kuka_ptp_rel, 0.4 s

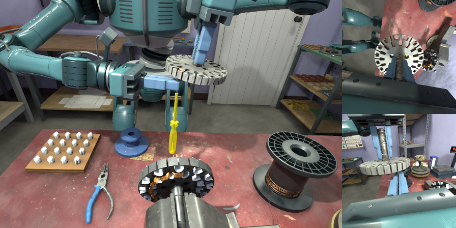R joints 58 31 -72 98 -43 24 -80, 463 92 267, 9 99 -5, 99 -8 13, 3. L joints 99 42 -79 104 -75 98 -20, 433 143 321, -2 -14 -99, 100 9 -3, 17. Torso joints 391. Base. Camera 844 77 432, -85 3 -53, 0 100 4

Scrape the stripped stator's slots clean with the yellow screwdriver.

R: PTP_REL {A1 -2.96, A2 -0.02, A3 1.65, A4 -1.39, A5 0.18, A6 1.90, A7 -2.79}
R: GRIP(0.3)
L: GRIP(0.0)
